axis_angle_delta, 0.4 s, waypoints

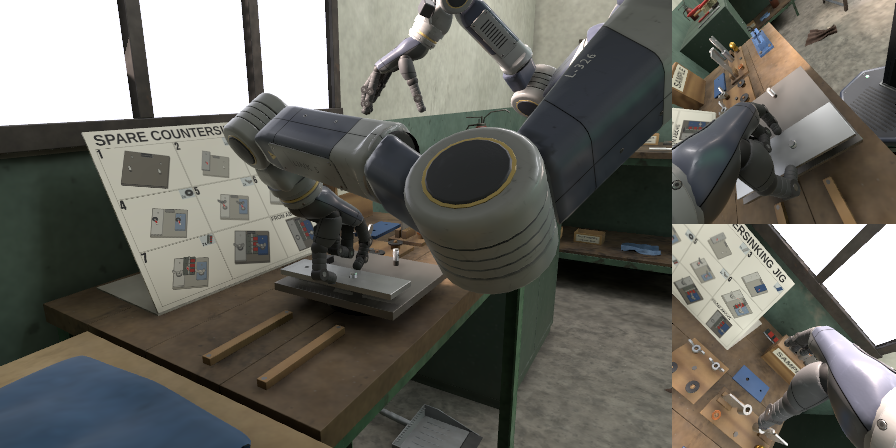R 517 -266 281, 0 0 -100, 100 0 0, 96, tips 15 -12 123, 21 106 124, 4 106 125, -13 107 122, -28 104 102. L 476 130 58, -7 5 -100, 25 97 3, 31, tips 16 -16 111, 16 -78 111, 6 -45 63, -10 -43 56, -22 -41 51. Base. Camera 241 707 296, 38 -89 -25, -92 -38 -4

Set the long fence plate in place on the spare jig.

right position: 0.0 -0.1 0.1; rotation: -0.12 -0.98 -0.16 0.1
left position: 0.0 0.0 -0.9; rotation: -0.25 -0.96 0.13 0.1; gripper: 1.6; thumb: 0.2 -2.6 -0.9; index: 0.4 2.5 -1.0; ring: 0.0 0.0 0.0; little: 0.0 0.0 0.0
base: 0.0 0.0 0.0
